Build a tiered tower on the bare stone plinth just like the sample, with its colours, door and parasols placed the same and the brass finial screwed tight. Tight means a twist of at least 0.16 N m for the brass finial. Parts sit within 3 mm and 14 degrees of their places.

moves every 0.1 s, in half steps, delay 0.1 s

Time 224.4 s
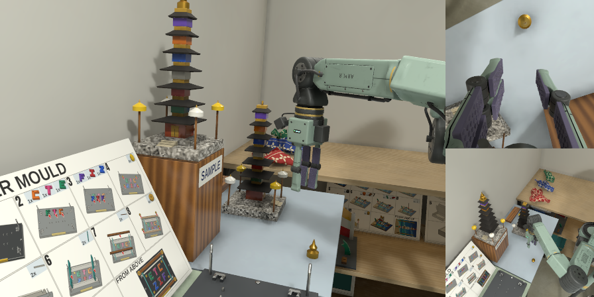C512 R550571473500600500440500420039e601510397

R530590461500472500500
R520572477500486500500
R510552489500494500500
R505526496
R502508499
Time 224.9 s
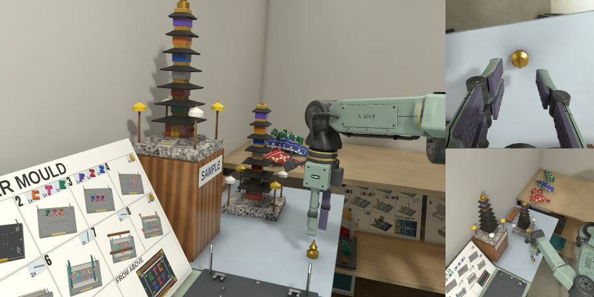C512 R555590466500600500455500411039e607517392

hold
hold
R498512501
R500524500
R500538500
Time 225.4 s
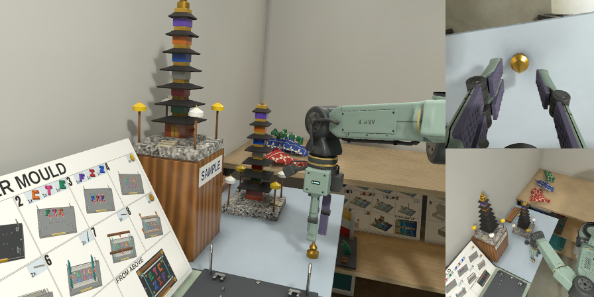C512 R555592466500600500455500411039e606518392

R500544500497500499500
R501540502
R501530502500500500494
R500520500
R499512498
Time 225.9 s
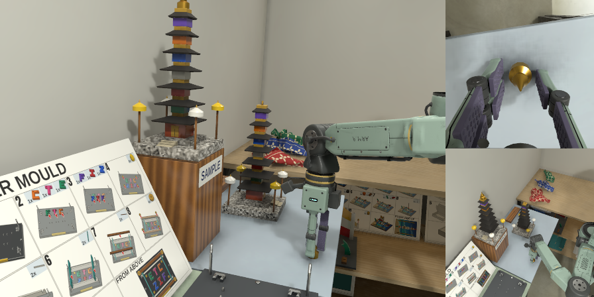C512 R555601466500600500455500411033e604522392

hold
hold
R500500500500500500487
hold
hold
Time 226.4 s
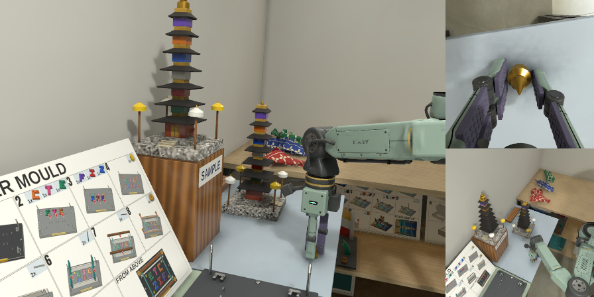C512 R555602466500600500455500411026e604522392

hold
hold
R500500500500500500492
hold
hold
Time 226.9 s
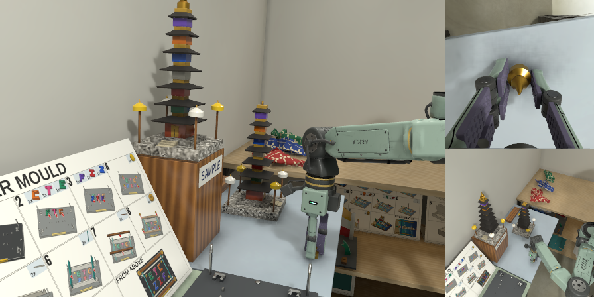C512 R555602466500600500455500411025e604522392

R496482502
R491458504
R477428513500496500500
R466408522500488500500
R459398535499472498500
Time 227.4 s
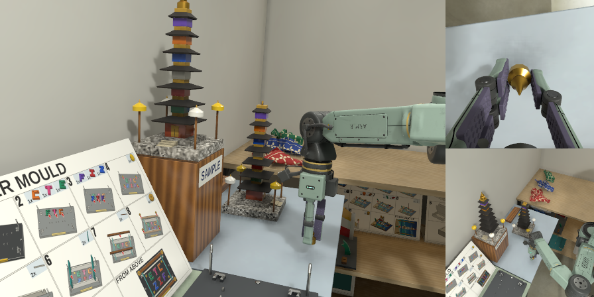C512 R551589469500600500458500409025e601515395

R456400543499458498500e452450538
R459406548499446498500e444474535
R462412551501440497500e445480537
R466416554501438497500e442486541
R468418555500438500500e451472545
